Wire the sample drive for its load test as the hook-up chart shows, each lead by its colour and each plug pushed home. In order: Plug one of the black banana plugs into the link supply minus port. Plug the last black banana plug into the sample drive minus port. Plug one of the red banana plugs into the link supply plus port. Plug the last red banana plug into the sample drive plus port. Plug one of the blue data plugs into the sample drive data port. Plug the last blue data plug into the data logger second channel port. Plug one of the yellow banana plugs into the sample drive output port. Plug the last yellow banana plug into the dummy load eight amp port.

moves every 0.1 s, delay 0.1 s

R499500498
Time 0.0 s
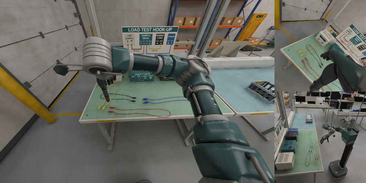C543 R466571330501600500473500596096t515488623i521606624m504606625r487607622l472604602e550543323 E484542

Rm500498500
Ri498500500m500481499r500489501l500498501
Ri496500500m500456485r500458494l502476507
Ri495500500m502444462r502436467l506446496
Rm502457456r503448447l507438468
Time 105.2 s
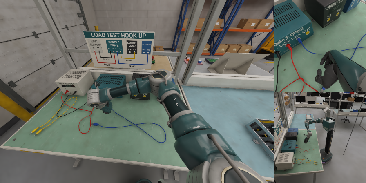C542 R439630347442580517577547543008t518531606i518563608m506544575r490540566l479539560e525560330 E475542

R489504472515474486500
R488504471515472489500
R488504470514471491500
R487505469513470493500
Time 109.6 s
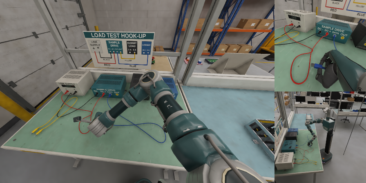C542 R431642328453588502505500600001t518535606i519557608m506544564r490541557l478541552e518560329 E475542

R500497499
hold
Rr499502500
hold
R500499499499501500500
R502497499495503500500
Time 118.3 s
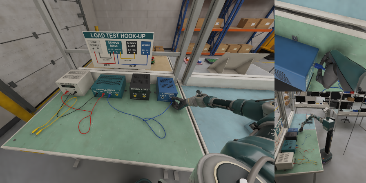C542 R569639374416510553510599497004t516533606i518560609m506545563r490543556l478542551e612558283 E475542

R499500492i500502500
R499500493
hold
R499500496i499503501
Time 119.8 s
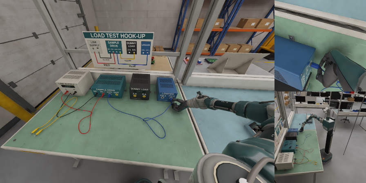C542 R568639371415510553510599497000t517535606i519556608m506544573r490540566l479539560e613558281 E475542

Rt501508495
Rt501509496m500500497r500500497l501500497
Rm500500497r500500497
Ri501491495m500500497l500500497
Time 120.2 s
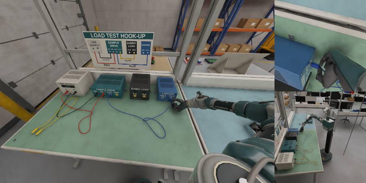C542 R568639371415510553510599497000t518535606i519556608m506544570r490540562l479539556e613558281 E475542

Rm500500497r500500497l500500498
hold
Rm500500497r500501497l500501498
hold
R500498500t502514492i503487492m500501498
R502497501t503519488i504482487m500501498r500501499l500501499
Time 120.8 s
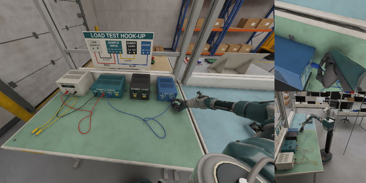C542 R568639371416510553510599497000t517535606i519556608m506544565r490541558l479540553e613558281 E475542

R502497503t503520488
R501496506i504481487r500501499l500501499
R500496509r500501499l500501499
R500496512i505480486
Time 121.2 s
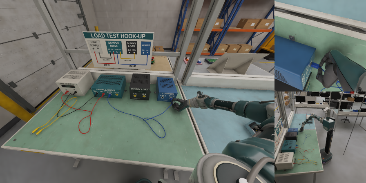C542 R569639372415510552510599497000t517536606i518557609m506545563r490542557l478541552e613558282 E475542

R500497512
hold
hold
hold
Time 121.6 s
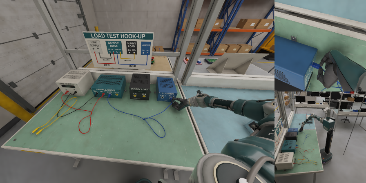C542 R570639374415510552510599497000t514536606i518557609m506545563r490542556l478542551e612558283 E475542

hold
hold
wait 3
R499498503
R499499499
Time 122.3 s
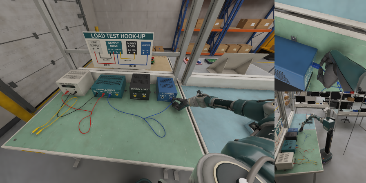C542 R570639374415510552510599497000t515536606i518557609m506545563r490542556l478542551e612558283 E475542

R499500497
R498500496
hold
hold
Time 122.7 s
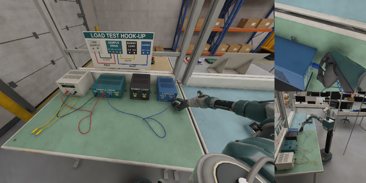C542 R570639372416510553510599497000t516536606i518556609m506545563r490542556l478542551e613558281 E475542

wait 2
R500499497t504520487i505480485r499501499
R501499497t503515491i503485489m500499502r500500501l500499501
Rt502505497i501496496m500499507r500499504l501499503
R502498498t501497500i500504498r500499506l501498507
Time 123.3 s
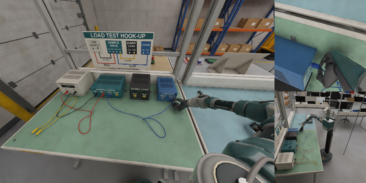C542 R570639372415510553510599497000t516536607i518556609m506545563r490543556l478541551e613558281 E475542

R503498498t501496500i499506498m500500506r500499505l501499505
R505498498t501495500i499506499m500500502
R508497498t500497500m500500502r500500502l500500502
R512496495t500499500m500500502r500500502
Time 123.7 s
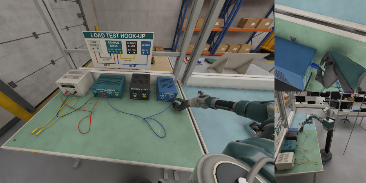C542 R571638372415510553510599497005t518533606i518561607m506544571r490541562l479540557e613558281 E475542

R512491486i500501501r500500502l500500502
R510485475t500501500m500500502r500500502
R505479464i500499500
R500477460i500499500r500499501
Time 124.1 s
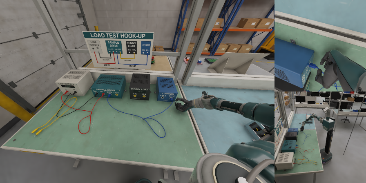C543 R576636367416510553510599497006t518532606i518563608m507544573r490541565l478539559e615556274 E475542

R497479463m500500501r500499501
R496483472
R497490484
hold
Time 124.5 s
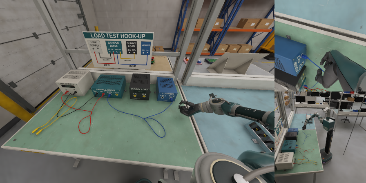C542 R575627353416510553510599497005t518532606i518562608m507544574r490540566l478540559e619550260 E475542

hold
hold
hold
hold
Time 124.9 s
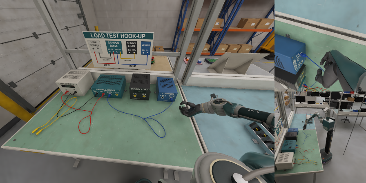C542 R575627352416510553510599497005t518533606i518562608m507544574r490540566l478540559e619550258 E475542

B502503501
B506509504
B513519508
B521530512
B527540515
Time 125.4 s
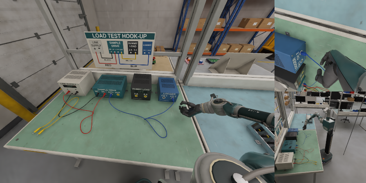C542 R574627352415509553509600497005t518533606i518562608m507544574r490540566l478540559e618550259 E475542

B532548519
B535553521
B538557523
B538558523
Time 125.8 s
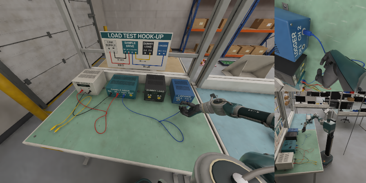C542 R574626351415510553510599497005t518533606i518562608m507544574r490540566l478540559e619549258 E475542

B538557523
B536554522
B533550520
B528543517
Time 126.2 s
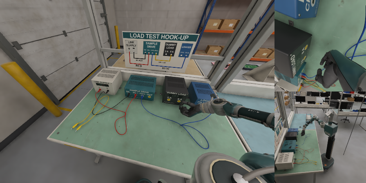C542 R575626352416510553510599497005t518533606i518562608m507544574r490540566l478540559e620550258 E475542

B523535514
B517525510
B510515506
hold
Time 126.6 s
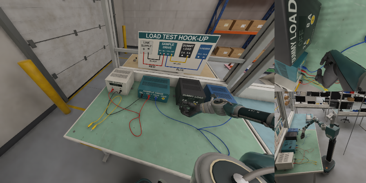C542 R576626352416510553510599497005t518533606i518562608m507544574r490540566l478540559e620550258 E475542

hold
hold
hold
hold
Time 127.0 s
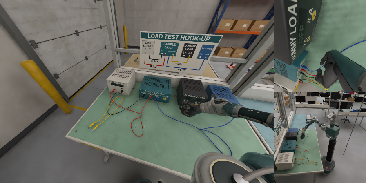C542 R575627352416510553510600497005t518533606i518562608m507544574r490540566l478540559e619550258 E475542

R497499499
hold
hold
hold
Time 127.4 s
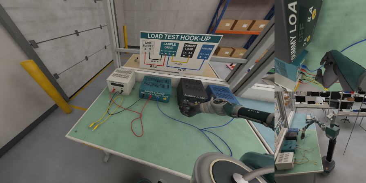C542 R575627352416510553510599497005t518533606i518562608m507544574r490540566l478540559e619550258 E475542

R495499498500493500500t500498500i500501500
R489499497500485499500
R479500497501477498500
R469501495501471497500
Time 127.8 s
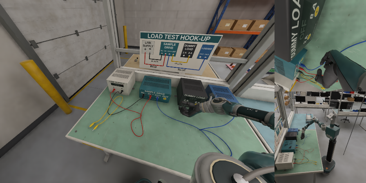C542 R573627351411510544510599498007t518531606i518563608m507544574r490540566l478540559e619550261 E475542

R458501492501468496500
R450501490502467495500
R442501488504468494500
R438501487505469493500
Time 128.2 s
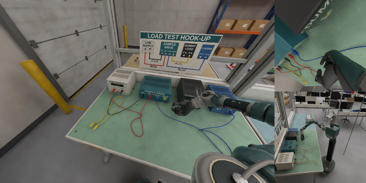C542 R557627347401515504515599505008t518531606i518563608m507544574r490540566l478540559e616553272 E475542

R436501486506470493500
R435501486507471493500
R435501486509471493500
R435501486511471493500
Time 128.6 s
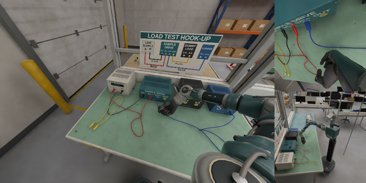C542 R529629339412527460519596522008t518531606i518563608m507544574r490540566l478540559e608560291 E475542

R436501486513471494500e468509542
R436501486515471495500e464505542
R437501486516471497500e461504540
R438502486517472498500e458506537
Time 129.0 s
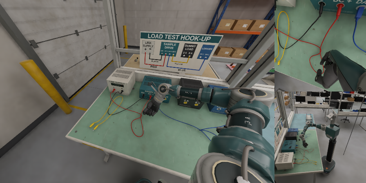C542 R508630334434541437513589543008t518531606i518563608m507544574r490540566l478540559e598562304 E475542

R440501486518473499500e456503534
R440501486519473501500
R441501487519474503500
R441501487519474505500
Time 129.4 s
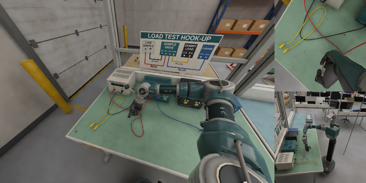C542 R481632329466561428489573567008t518531606i518563608m507544574r490540566l478540559e575564321 E475542

R442501487519475507500
R444502487519475509500
R449504488519476512500
R453506490518476513500e468507507
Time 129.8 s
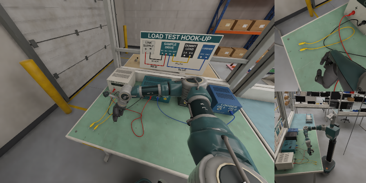C542 R462633325482574436461555574008t518531606i518563608m507544574r490540566l478540559e561566326 E475542

R459509492517477515500
R463511494516477517500
R469513495515477518500
R474514497513479518500
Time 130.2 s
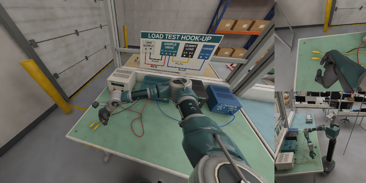C542 R444637323486585450428526564008t518531606i518563608m507544574r490540566l478540559e550570328 E475542

R480515499510485515500
R486515500506491510500
R492513500502496505500
R496510500
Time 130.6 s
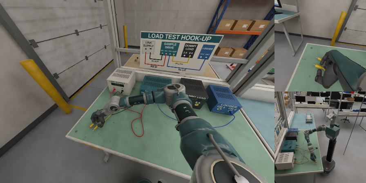C542 R435643322479588458412502547008t518531606i518563608m507544574r490540566l478540559e546577327 E475542

R498505500500500501500
hold
hold
R500500499
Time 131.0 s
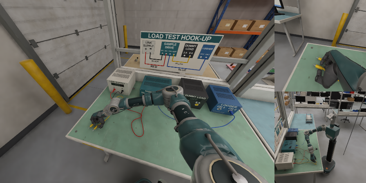C542 R434645323478588458411500546008t518531606i518563608m507544574r490540566l478540559e545580327 E475542

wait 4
R497504501500501500500
R494509503500502500500
R494512502500503500500
R498511499
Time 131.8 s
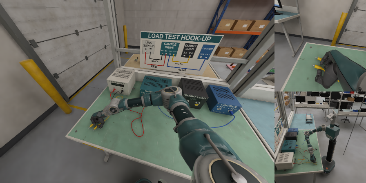C542 R433648324477588458412500548008t518531606i518563608m507544574r490540566l478540559e544581327 E475542

R503509497
R505506496
R506505495
R505505495
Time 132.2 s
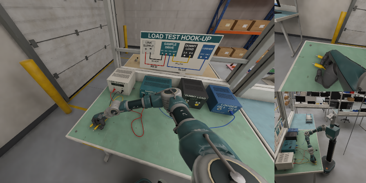C542 R434651323477588459413500549008t518531606i518563608m507544574r490540566l478540559e544583326 E475542

R504504496
R502504497
hold
R501504498500501499500
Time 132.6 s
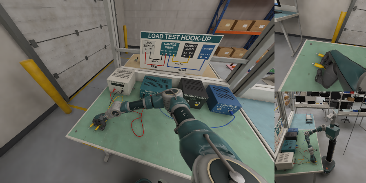C542 R435652323476588459413499549007t518531606i518563608m507544574r490540566l478540559e545583326 E475542

hold
Rt499499501i499500500
hold
Rt499499502
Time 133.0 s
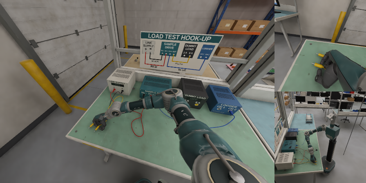C542 R435652323476588459413500550007t518531606i518563607m507544574r490540566l478540559e545583326 E475542

Ri499500501
Rt499502501i500497501
Rt499504501i500496501
R500505497t499504500i500495500
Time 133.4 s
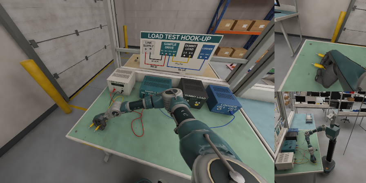C542 R435652323476588459413500550006t518532606i518562608m507544574r490540566l478540559e545583326 E475542

Ri500495500
Rt499502500i501495500
Rt499498500i500499500
Rt500504497i501495497m500500498r500500499l500500499
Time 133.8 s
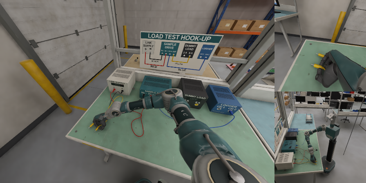C542 R435652323476588459413500550001t518534606i518558608m507544574r490540566l478540559e545583326 E475542

Rt501510494i502490494m500500497r500500497l500500497
R501504497t501514492i503487492m500500497l501500497
R501501497t501513494i502488494m500500497r500500497
R501497497t501514493i503487493m500500497r500500497l501501498
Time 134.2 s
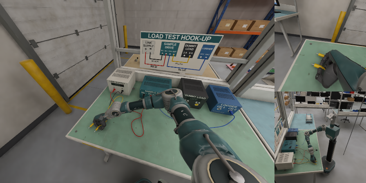C542 R435652323476588459413500550000t519536605i519557606m507544571r490540563l479540556e545583326 E475542

R501491498m500500497l500501498
R499484498t500512494i501488494m500500497r500500497l500500498
R499479498t500508497i501492497m500500497r500500497l500500498
R500478498t500506498i501494498m500500497l500501498
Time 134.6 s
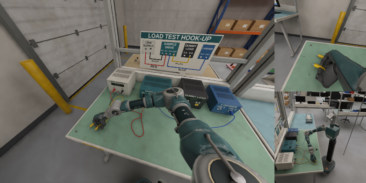C542 R435648322477588459413500550000t518536605i519557607m507544568r490540560l479540554e546582326 E475542

R500481499i501494497m500500497r500501497l500501498
R500485498500499500500t501506497m500500497l500501498
R499492498m500501498
Rm500501498r499501499
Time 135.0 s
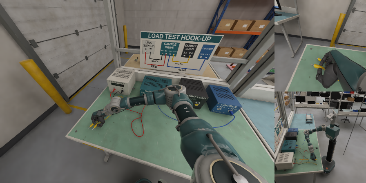C542 R435641322477588459413500549000t518535606i519557608m507544564r490541557l478541552e547578327 E475542

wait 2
Rr500502499
hold
R501498499500502499500
R502496499500506499500e502495501
R505495499499511497500
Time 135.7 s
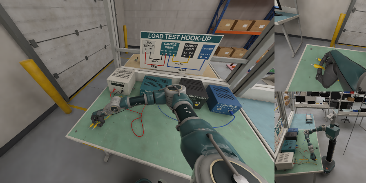C542 R436641323477588459414501551000t518535606i519557608m507545562r490543556l478542551e548577327 E475542

R509494500498517496500
R515495501496522495500
R521494502496525495500t501507496
R527495504495526495500t501509495i501492495
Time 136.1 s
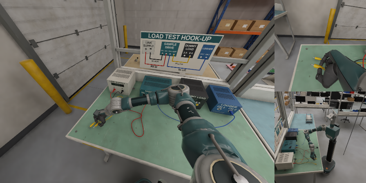C542 R439639323473588462426506567000t518535606i519557608m507545562r490543556l478542551e551578326 E475542

R531494505495527495500t501511494i501490494
R535495506494528495500t501512494i502489494
R539495506493527496500t502513493i503488493
R543496506493527497500t502515492i503487492
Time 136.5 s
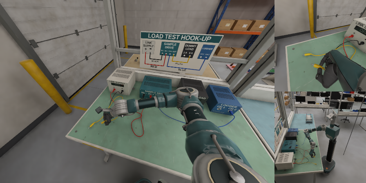C542 R451637326465588468457516589000t518536606i519556607m507545562r490543556l478542551e561579324 E475542

R545496507493527497500
R545497508492527497500t502516491i503485491
R545498508492527498500
R545498507492527499500
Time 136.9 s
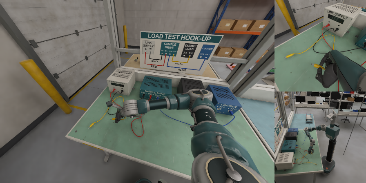C542 R469635329456586474494526596000t519536606i519557608m507545562r490543556l478542551e573578319 E475542

R545498507492527500500
R544499507493527501500
R544500507493527501500t501513493i502487492
R544500507493527502500t501509496i501491495
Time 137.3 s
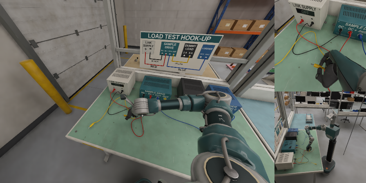C542 R487634333448584484530536588000t519536606i519557608m507545562r490543556l478542551e586575312 E475542

R544500508493527503500t501507497i501493496
R544501508493527503500
R544502508493527504500
R544503508494527504500
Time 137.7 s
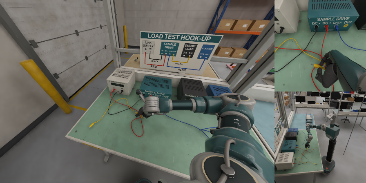C542 R505634337441580497559546567000t519536606i519557608m507545562r490543556l478542551e597571303 E475542

R545503508495527505500
R545503508495527505500
R545504509496527506500
R542504510497527506500
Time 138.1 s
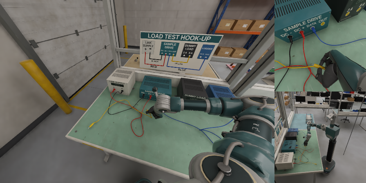C542 R523635341437576515575555536000t519536606i519557608m507545562r490543556l478542551e606564293 E475542

R540505511497527507500
R536505514498527507500
R532505516499527507500
R528505518499527507500t501509495i501491495
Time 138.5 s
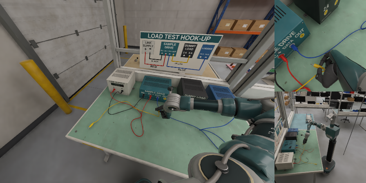C542 R541638348441571539577564500000t519536606i519557608m507545562r490543556l478542551e611558285 E475542

R524506520500527507500t501507496i501493496
R519505524500521505500
R514505527t501508496i502492496
R509502525500503501500i501493496
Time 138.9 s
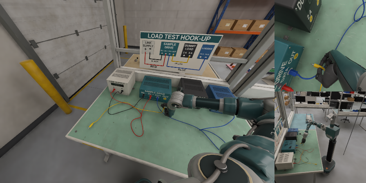C542 R550640357450566555568570478000t519536606i519556608m507545562r490543556l478542551e611558286 E475542

R505501517
R502499508
hold
hold
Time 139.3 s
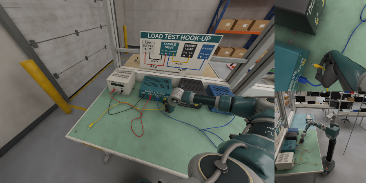C542 R553641365451566557567571476000t519536606i519557608m507545562r490543556l478542551e609560288 E475542

hold
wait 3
R501498504503499499500
R502497508506499499500
R502498509506500499500
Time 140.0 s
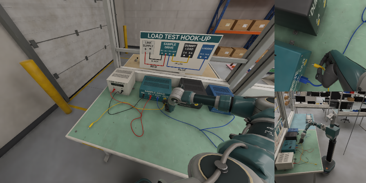C542 R554640366451565558567571478000t519536606i519557608m507545562r490543556l478542551e609560288 E475542

R502499507504500499500
R501500506503500499500
R501500505
R501499504
